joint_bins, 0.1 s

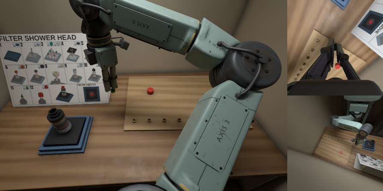R joints 47 113 -65 108 -60 104 128, 619 95 161, 1 0 -100, 85 53 0, 5. Torso joints 590. Base. Head -3 43. Camera 238 -4 465, 72 -4 -69, -5 -100 0

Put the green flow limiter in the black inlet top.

117 131 129 129 132 128 130 0 129 128 128 128 128 128
